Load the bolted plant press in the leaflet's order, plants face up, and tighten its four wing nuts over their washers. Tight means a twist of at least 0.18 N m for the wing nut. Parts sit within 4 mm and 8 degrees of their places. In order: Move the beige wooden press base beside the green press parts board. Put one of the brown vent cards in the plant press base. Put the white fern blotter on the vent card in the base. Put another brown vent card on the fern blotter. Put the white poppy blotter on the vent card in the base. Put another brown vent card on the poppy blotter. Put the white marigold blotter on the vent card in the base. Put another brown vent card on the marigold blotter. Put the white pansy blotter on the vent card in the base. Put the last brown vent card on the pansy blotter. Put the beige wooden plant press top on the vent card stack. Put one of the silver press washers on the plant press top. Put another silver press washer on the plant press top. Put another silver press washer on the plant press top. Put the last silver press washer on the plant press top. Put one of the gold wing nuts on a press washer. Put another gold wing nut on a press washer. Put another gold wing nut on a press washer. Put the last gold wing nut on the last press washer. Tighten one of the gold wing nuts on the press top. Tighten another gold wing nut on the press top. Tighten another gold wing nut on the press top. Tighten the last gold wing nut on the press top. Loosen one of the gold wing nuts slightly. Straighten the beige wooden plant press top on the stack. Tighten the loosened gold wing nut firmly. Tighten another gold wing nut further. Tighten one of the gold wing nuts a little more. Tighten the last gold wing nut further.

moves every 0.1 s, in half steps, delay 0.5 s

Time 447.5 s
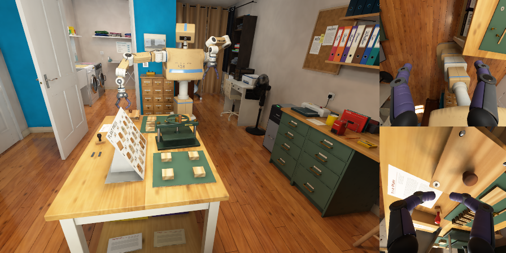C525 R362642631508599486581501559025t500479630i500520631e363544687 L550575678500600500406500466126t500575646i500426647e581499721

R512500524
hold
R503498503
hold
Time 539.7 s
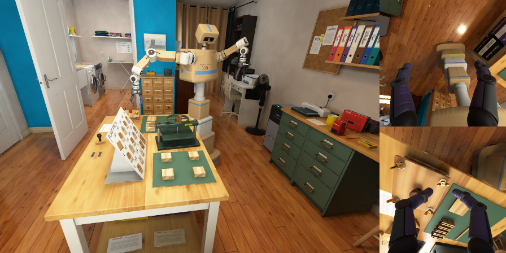C525 R382640658500600500584500554039t500472646i500528647e415534689 L624575707500600500431500428126t500575646i500426647e633499759

R631506482499490497500
R630506484501488498500
R629504486501488498500
R630504488501486498500
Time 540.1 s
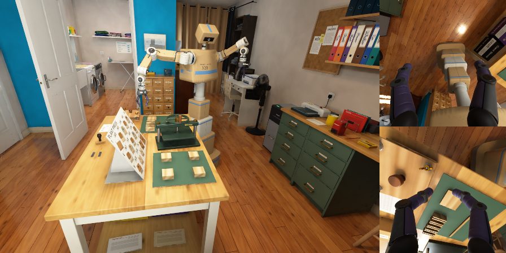C525 R399640655500600500583500556039t500472646i500528647e415531692 L624575707500600500431500428126t500575646i500426647e633499759

R631504491501486498500e516530420
R631504491501484498500e525532402
R628502494501486498500e542526387
R629500497500486500500
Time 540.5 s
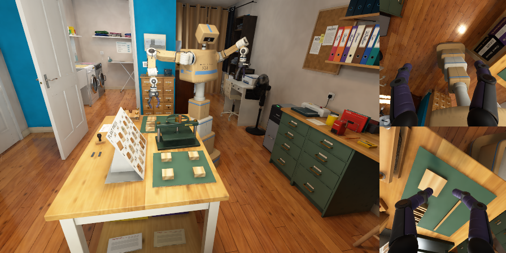C525 R426642651499600500579501561039t500472646i500528647e415533689 L624575707500600500431500428126t500575646i500426647e633499759

R628498498500484500500
R629498501500484500500
R634498505501486498500
R633496507501486498500e646522396
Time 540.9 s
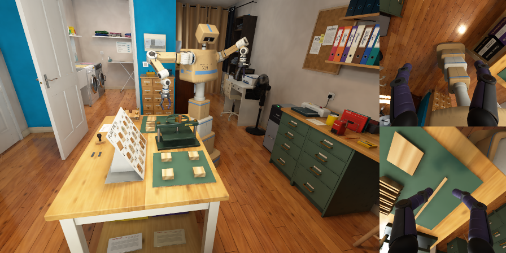C525 R456643648500600500572500570039t500472646i500528647e421540666 L624575707500600500431500428126t500575646i500426647e633499759

R630494510501486498500e649522421
R632492515501486498500
R631490513500488500500
R629488516500488500500
